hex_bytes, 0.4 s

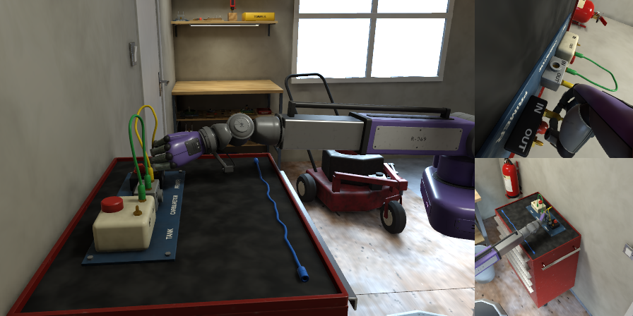R -208 302 875, -91 33 23, -28 -9 -96, 0, tips 17 37 103, 19 57 104, 7 33 70, -8 28 64, -17 31 57. Camera 363, 0 31 95, 100 1 0

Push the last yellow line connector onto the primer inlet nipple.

86A7F481C800800800FFF800800800800800800800800800800800800800800800
